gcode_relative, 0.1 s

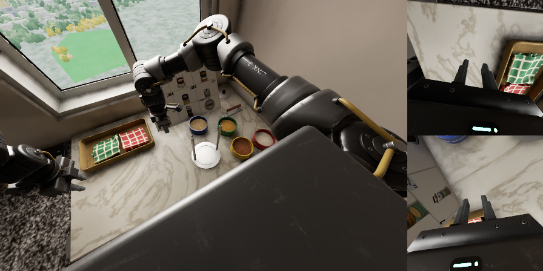R 549 -69 95, 0 1 -100, -98 18 0, 28. L 450 308 114, 0 0 -100, 98 -20 0, 30. Base. Camera 111 -34 648, 47 -27 -84, -50 -87 0

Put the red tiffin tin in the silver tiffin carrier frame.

M100 (base) -3.4 0.1 -3.0
